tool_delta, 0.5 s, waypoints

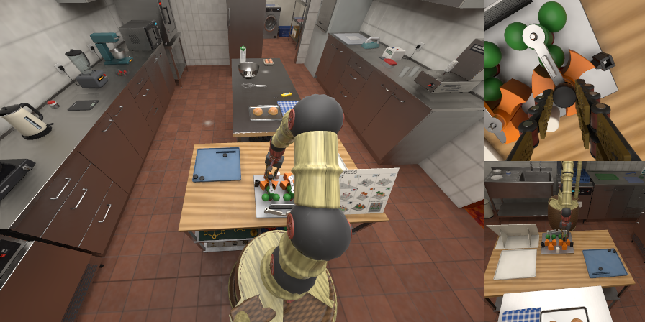R 178 828 551, 0 100 0, -91 0 41, 30. Base. Camera 1792, 0 78 63, 100 0 0

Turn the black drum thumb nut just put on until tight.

R500499500500500628470 B500500500
